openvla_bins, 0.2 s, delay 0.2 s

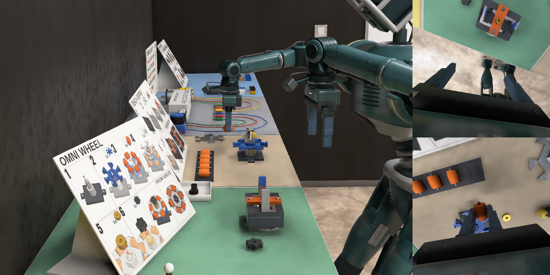R 79 -39 2162, -2 97 26, 2 -26 97, 26. L 276 -4 1468, 2 97 25, -12 -25 96, 110. Base. Camera 1454, -2 -97 -25

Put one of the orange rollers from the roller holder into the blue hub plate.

142 143 132 128 128 127 40 128 128 128 128 128 128 255 128 128 128
